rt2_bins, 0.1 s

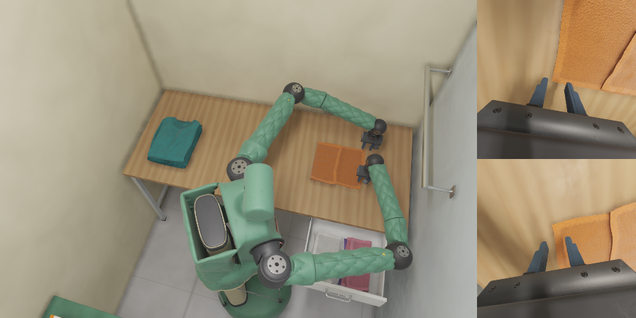R 745 167 885, -8 5 -100, -85 53 9, 34. L 867 364 885, -7 5 -100, -84 53 9, 34. Base. Camera -29 -617 2698, 7 54 -84, 96 -27 -10

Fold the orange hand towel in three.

0 127 128 126 128 128 128 176 128 128 126 128 128 128 177 128 128 128
